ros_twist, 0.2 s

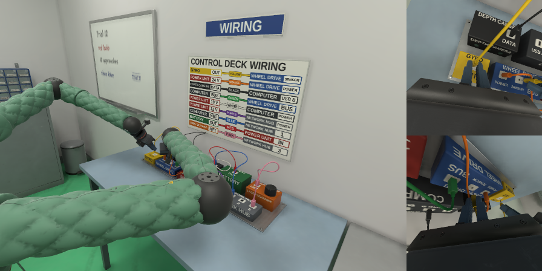R 822 138 84, 30 57 -76, -89 46 0, 11. L 795 287 84, 59 15 -79, 24 -97 0, 10. Base. Camera 299 -764 587, 60 73 -34, 78 -62 4

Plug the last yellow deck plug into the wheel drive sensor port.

right_twist: {linear: {x: 0.000, y: 0.000, z: -0.024}, angular: {x: 0.00, y: 0.00, z: 0.00}}
right_gripper: {position: 0.000}
left_twist: {linear: {x: 0.002, y: 0.002, z: -0.025}, angular: {x: 0.00, y: 0.00, z: 0.00}}
left_gripper: {position: 0.000}
cmd_vel: {linear: {x: 0.000, y: 0.000}, angular: {z: 0.00}}
